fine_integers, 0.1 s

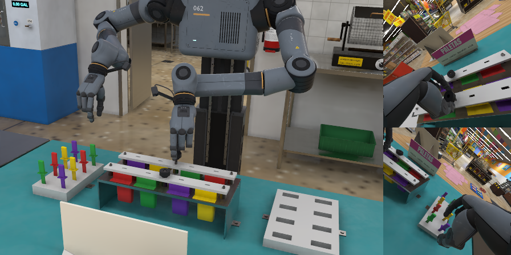R 407 -343 189, 0 1 -100, 100 -10 0, 27, tips 16 16 124, 26 76 125, 6 43 74, -13 40 66. L 550 -12 161, 1 1 -100, -96 -27 -1, 12, tips 16 -27 123, 25 -66 125, 6 -45 63, -13 -42 57. Base. Camera 1538 260 622, -91 -22 -35, -25 97 4
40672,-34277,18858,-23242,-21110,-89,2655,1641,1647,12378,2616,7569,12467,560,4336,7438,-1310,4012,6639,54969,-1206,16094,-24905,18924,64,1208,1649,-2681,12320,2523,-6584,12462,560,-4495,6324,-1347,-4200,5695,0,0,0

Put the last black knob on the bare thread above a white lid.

40672,-34285,18858,-23243,-21111,-90,2662,1652,1647,12383,2631,7573,12465,560,4337,7450,-1326,3988,6630,54981,-1220,15580,-24903,18929,60,0,1890,-3950,12029,2423,-5292,12064,560,-4497,6315,-1325,-4124,5770,0,-1,-2
